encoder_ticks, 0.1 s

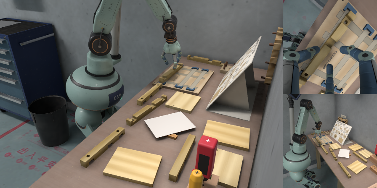R joints -35 9 130 19 26 10, 275 267 92, 0 27 -96, 99 13 4, 54, tips 0 -36 147, 30 18 147, -30 17 146. Torso joints 260. Base. Camera 769 -968 620, -44 76 -48, 87 49 -2
1655,2155,3530,2262,2339,2161,54,0,-36,147,30,18,147,-30,17,146,260,0,0,2048

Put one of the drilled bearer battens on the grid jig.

1615,2168,3497,2063,2393,2423,55,0,-36,146,30,18,147,-30,17,146,260,0,0,2048
